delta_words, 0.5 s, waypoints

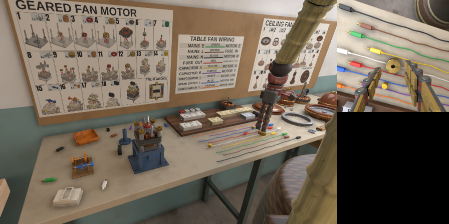R 483 406 803, 0 100 1, -72 0 -69, 50. Camera 459, 2 41 91, 100 -4 0

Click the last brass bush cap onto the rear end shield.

R down 23 near 3
